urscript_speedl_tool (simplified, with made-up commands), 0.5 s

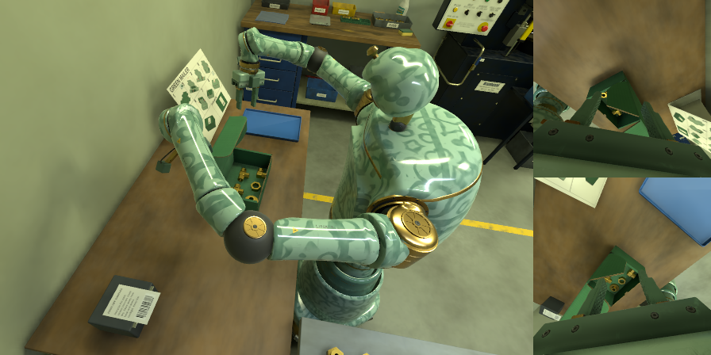R -38 551 863, -6 98 -19, 78 16 60, 56. L -147 560 522, 6 97 25, -60 -16 78, 70. Base. Camera 1609, 5 74 67, 100 -7 0

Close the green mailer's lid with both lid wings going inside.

right: speedl(in_tool([0.056, -0.035, 0.110, 0.03, -0.09, 0.24]), a=5)
right: rq_move(93)
left: speedl(in_tool([0.014, -0.006, 0.086, 0.01, -0.01, 0.03]), a=5)
left: rq_move(93)
set_base([0.000, 0.000, 0.000])
